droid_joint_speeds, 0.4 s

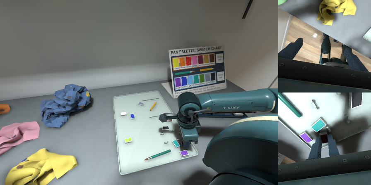R joints 32 87 -52 138 -107 89 -4, 251 -351 23, -10 -15 -98, 83 -56 0, 18. L joints -17 128 50 130 134 -86 61, 283 210 283, 0 0 -100, 0 -100 0, 110. Torso joints 336. Base. Head -30 36. Camera 105 -44 480, 70 -40 -59, -50 -87 0

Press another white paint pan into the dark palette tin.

[0.07, 0.07, 0.08, 0.03, 0.14, 0.06, -0.02, 0.92, 0.00, 0.00, 0.00, 0.00, 0.00, 0.00, 0.00, 0.00, 0.000, 0.000, 0.000, 0.000, 0.00, 0.00]
